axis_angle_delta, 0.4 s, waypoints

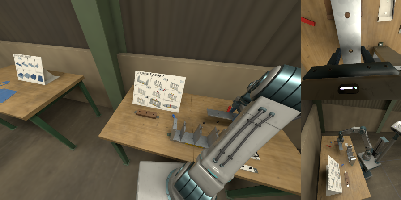R 430 -373 148, 0 0 -100, -98 21 0, 58. Base. Camera 6 153 679, 72 3 -69, 4 -100 0

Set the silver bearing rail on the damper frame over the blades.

position: -5.6 14.3 7.0; rotation: 0.32 0.53 -0.78 0.7; gripper: 4.8
base: 0.0 0.0 0.0
